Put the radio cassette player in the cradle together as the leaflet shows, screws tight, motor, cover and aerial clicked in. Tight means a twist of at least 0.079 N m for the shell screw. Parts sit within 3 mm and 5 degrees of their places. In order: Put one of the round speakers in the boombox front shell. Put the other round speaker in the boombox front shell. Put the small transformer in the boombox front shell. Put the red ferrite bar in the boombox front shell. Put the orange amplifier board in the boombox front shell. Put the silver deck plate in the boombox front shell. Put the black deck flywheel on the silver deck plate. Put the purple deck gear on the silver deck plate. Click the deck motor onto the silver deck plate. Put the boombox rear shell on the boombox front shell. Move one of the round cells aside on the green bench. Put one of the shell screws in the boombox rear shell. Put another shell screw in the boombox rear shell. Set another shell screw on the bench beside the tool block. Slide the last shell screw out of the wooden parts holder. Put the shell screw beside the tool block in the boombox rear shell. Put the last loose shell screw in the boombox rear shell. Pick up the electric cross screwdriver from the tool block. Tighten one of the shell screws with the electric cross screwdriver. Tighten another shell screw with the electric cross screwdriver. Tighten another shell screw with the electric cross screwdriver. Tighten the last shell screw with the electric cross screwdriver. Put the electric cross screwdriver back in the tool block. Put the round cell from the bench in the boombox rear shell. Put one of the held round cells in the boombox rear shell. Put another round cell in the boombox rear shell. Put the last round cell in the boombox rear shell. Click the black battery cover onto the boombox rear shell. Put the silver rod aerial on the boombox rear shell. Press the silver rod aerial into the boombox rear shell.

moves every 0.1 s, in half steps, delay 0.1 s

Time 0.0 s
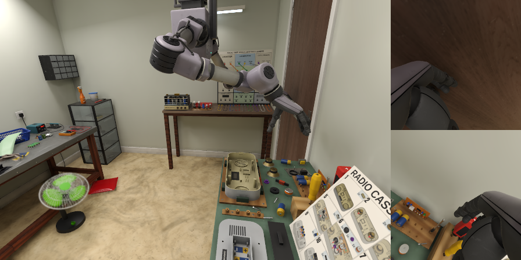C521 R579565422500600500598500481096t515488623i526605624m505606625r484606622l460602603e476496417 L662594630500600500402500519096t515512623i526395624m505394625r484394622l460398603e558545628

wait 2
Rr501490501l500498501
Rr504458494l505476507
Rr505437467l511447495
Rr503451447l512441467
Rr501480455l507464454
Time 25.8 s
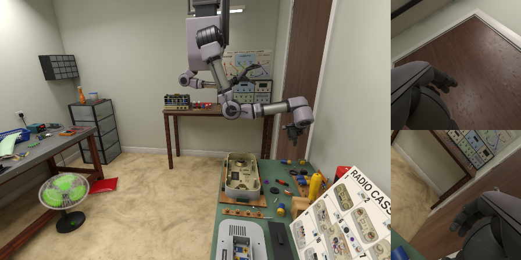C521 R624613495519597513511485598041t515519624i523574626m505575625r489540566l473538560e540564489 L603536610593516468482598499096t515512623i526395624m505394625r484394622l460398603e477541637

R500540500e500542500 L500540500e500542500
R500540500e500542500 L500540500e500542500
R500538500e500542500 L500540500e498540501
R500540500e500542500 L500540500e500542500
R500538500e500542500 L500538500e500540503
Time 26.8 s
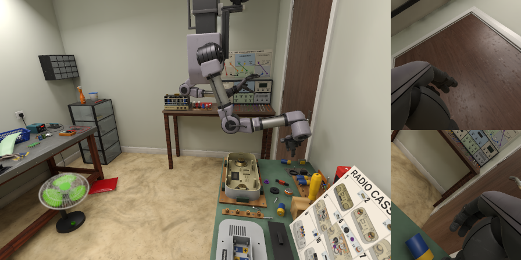C521 R624627495520597513511485598041t515519624i523574626m505575625r489540566l473538560e540580489 L603550610593517468482598499096t515512623i526395624m505394625r484394622l460398603e476557638

hold
R510500500
R520500497
R541500493
R551502490
R554500491
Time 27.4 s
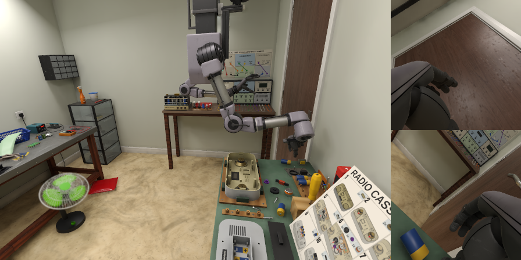C521 R628627494519597513511484598041t515519624i523574626m505575625r489540566l473538560e544578488 L603550610593517468482598499096t515512623i526395624m505394625r484394622l460398603e476557638

R542500492
R529500495
R518500496500500500500
R509500498
hold
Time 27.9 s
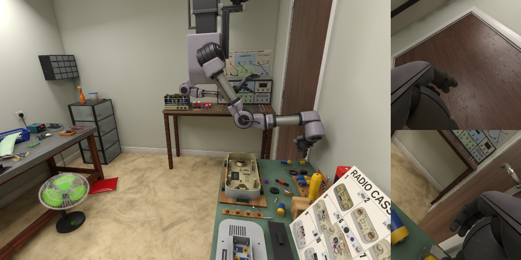C521 R639627492519597514511484598041t515519624i523574626m505575625r489540566l473538560e556572487 L603550610593517468482598499096t515512623i526395624m505394625r484394622l460398603e476557638

hold
R500512500
R502522499
R500532497
R500538497
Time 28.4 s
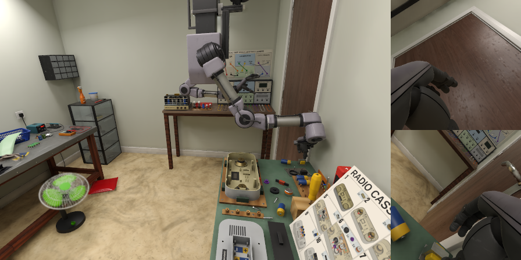C521 R639630492519597513511484598041t515519624i523574626m505575625r489540566l473538560e556572487 L603550610593517468482598499096t515512623i526395624m505394625r484394622l460398603e476557638

R500538497
R500534500
R500528500
R500518500
R500508500
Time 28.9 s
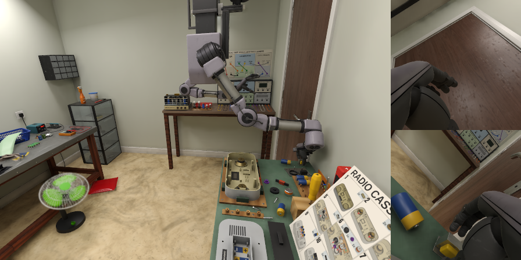C521 R639639492519597514511484598041t515519624i523574626m505575625r489540566l473538560e560570487 L603550610593517468482598499096t515512623i526395624m505394625r484394622l460398603e476557638

hold
hold
Rt500501501i500498500m500499501
Rt500505501i499494500m500496501
Rt500505500m500495500
Rt500506500i499494500m500494500
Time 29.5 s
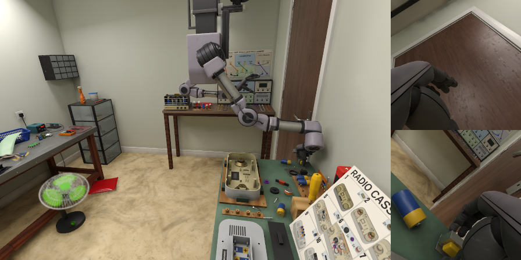C521 R639640492519597513511484598035t515522625i523570626m505572626r489540566l473538560e560570487 L603550610593517468482598499096t515512623i526395624m505394625r484394622l460398603e476557638

Rt500505500i499494500m500494500
Rt500504500i499494500m500494500
Ri500498500m500494500
Rt500505499i500497499m500498499
Rt501512497i500494498m500496498r500500498l500500498
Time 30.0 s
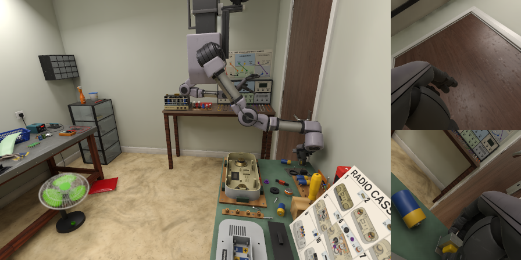C521 R639640492519597513511484598025t515525625i522565626m505565626r489540566l473538560e560570487 L603550610593517468482598499096t515512623i526395624m505394625r484394622l460398603e476557638

Rt501518495i499491497m500493496r500500497
Rt502518495i499490497r500500497l500500497
Rt502518495m500491497r500500497
Ri499490497r500500497l500500498
Rm500492497r500500497l500500498
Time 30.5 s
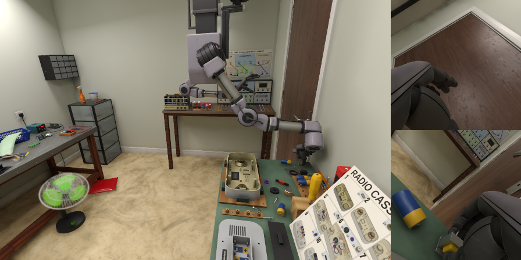C521 R639640492519597513511484598022t515527624i522564625m505565625r489540562l473538556e560570487 L603550610593517468482598499096t515512623i526395624m505394625r484394622l460398603e476557638

Rr500500497l500500498
R500498500
R499486498r500501497l500501498
R494474499500504500500
R479468499498514501500
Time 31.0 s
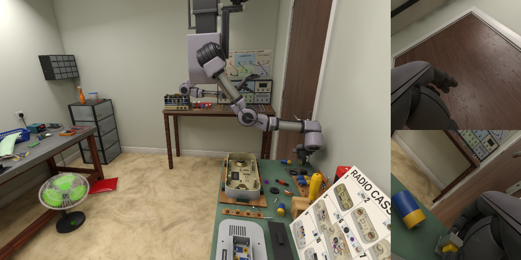C521 R639638492519597513511484598022t515527624i522564625m505565625r488541557l473538553e558571487 L603550610593517468482598499096t515512623i526395624m505394625r484394622l460398603e476557638

R459466500500524500500r500501499l500501498
R440464499501530502500
R435458498501534502500
R435456498500536500500
R433458499502536499500
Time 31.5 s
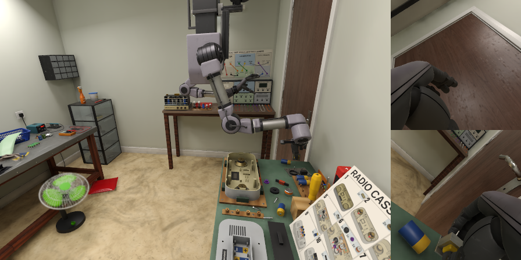C521 R626628491521597508536485592022t515527624i522564625m505565625r488542556l472539551e531582489 L603551610593517468482598499096t515512623i526395624m505394625r484394622l460398603e476557638

R429460498502536499500
R427464494500536500500
R427470492500536500500
R430480489500536500500
R430488486500536500500
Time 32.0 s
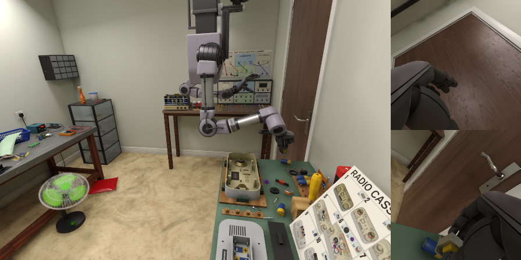C521 R607619490523597500564485575022t515527624i522564625m505565625r488542556l472539551e503584491 L603551610593517468482598499096t515512623i526395624m505394625r484394622l460398603e476557638

R429494485500536500500
R425498483500536500500
R425500483500536500500
R424500481499536498500
R425500483499534498500
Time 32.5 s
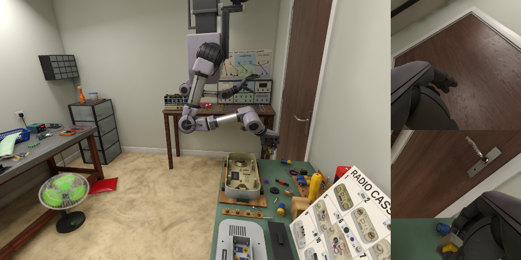C521 R589617486522597494584485552022t515527624i522564625m505565625r488542556l472539551e482578494 L603551610593517468482598499096t515512623i526395624m505394625r484394622l460398603e476557638

R424500481500536500500
R425502480500536500500
R429502482498536501500
R432504482498536501500
R442510482500538500500
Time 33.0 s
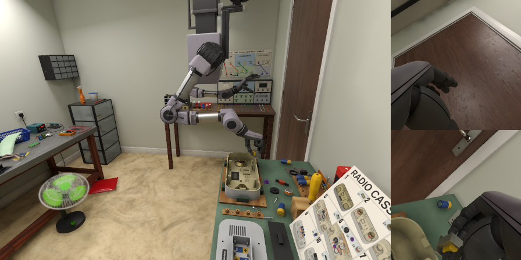C521 R569617481519597487596484523022t515527624i522564625m505565625r488542556l472539551e460566501 L603551610593517468482598499096t515512623i526395624m505394625r484394622l460398603e476557638

R451518477500536500500
R465536472498536501500
R478550466498532501500
R492550473500526500500
R499542480499520498500
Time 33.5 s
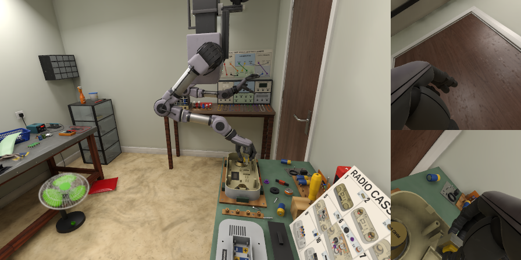C521 R557625474513597482598485491022t515527625i522564625m505565625r488542556l472539551e453560508 L603551610593517468482598499096t515512623i526395624m505394625r484394622l460398603e476557638

R503534490
R500524497
hold
R500504500
hold
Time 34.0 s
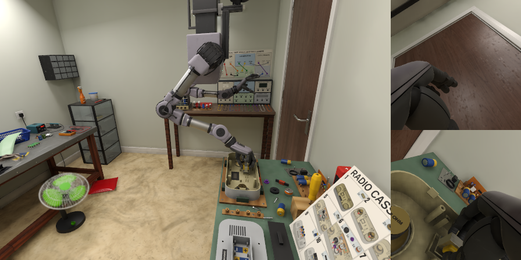C521 R557632471512597480597484482022t515527625i522564625m505565625r488542556l472539551e456562508 L603551610593517468482598499096t515512623i526395624m505394625r484394622l460398603e476557638

hold
hold
R503500500501502504500
R504502502502504506500
R507502502502504506500
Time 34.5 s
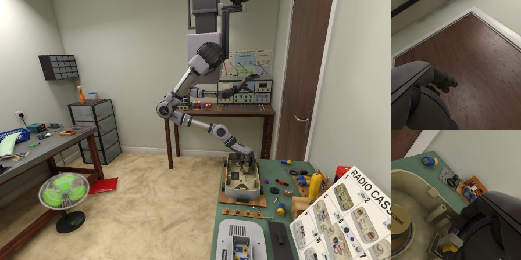C521 R558633472510598481597486481022t515527625i522564625m505565625r488542556l472539551e457563509 L603550610593517468482598499096t515512623i526395624m505394625r484394622l460398603e476557638

R504506502501504507500
R503508500
R501510502
R500506500
hold
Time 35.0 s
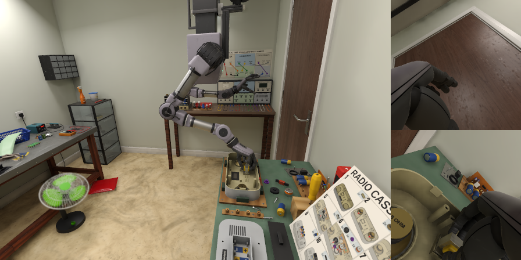C521 R558635472507598481597489479022t515527625i522564625m505565625r488542556l472539551e459565511 L603551610593517468482598499096t515512623i526395624m505394625r484394622l460398603e476557638

hold
R500504500
R500508500
R500506500
R500502500t503519494r500501500l500501500
hold
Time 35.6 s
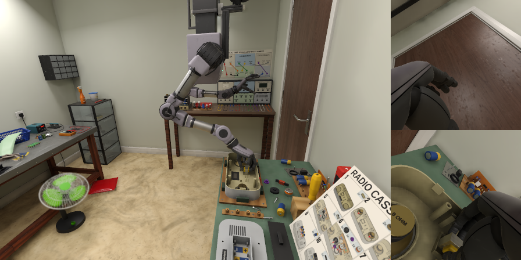C521 R558636472507598481597489479022t515527624i522564625m505565625r488542556l472539551e460565511 L603551610593517468482598499096t515512623i526395624m505394625r484394622l460398603e476557638

hold
R500500500t501509498i500495499m500496499
Rt499500500i500499500m500499500r500499500l500499500
Rt500499500i500501500m500501500
hold
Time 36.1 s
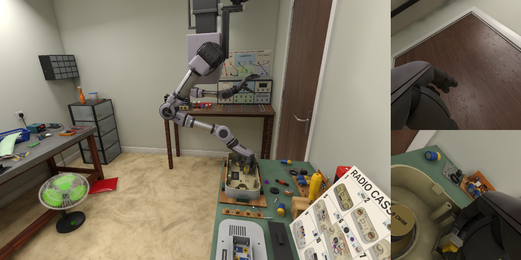C521 R558636472507598481597489479024t515526625i522564626m505565626r488543556l472540551e460565511 L603551610593517468482598499096t515512623i526395624m505394625r484394622l460398603e476557638

Rt500499500i500501500m500501500
Ri500501500m500502500
Rt500497500i500503500m500503500
Rm500503500
Rt501497500m500503500
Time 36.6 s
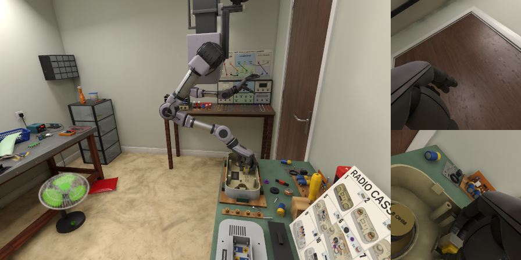C521 R558636472507598481597489479028t515524624i522567626m505567625r488542556l472539551e459565511 L603551610593517468482598499096t515512623i526395624m505394625r484394622l460398603e476557638

Rm500503500
Rt501498500m500504500
L500500500
hold
hold
hold
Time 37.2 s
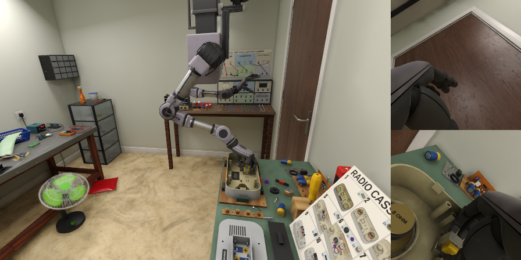C521 R558636472507598481597489479030t515524624i522568626m505569625r488542556l472539551e459565511 L603551610593517468482598499096t515512623i526395624m505394625r484394622l460398603e476557638

R500488500t501497500
R502474499t500500501i500499500m500501501r500498510l501498509
R503460498501498502500t500504500i500498499m500499500l501498508
R509452493501492502500t500511498i500495499m500495499r500499506l500500505
R522448483503482500500t500502500i500501500m500499500r500500502l500500502
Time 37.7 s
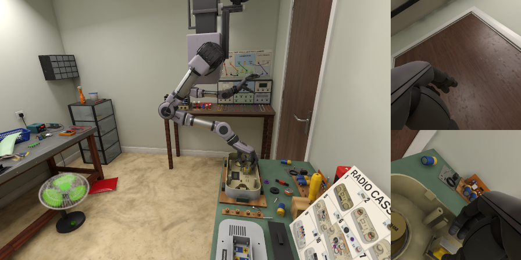C521 R559630471507598481597490480028t515525625i522567625m505569625r489540565l473537558e458564510 L603551610593517468482598499096t515512623i526395624m505394625r484394622l460398603e476557638

R532448472504472502500t500502500i500499500m500499500l500500501
R538446467507466502500t500497501i500502501
R538450467507464502500i500501500
R539456469505464503500
R545464467505466503500
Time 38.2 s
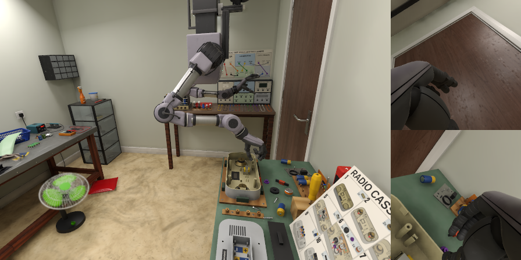C521 R568615464509599489599492511026t515526625i522567625m505568625r489540566l473537560e460557469 L603551610593517468482598499096t515512623i526395624m505394625r484394622l460398603e476557638

R551476462507466502500
R555492456507466502500
R554510455505466503500
R550526457505466503500
R545536464507466502500
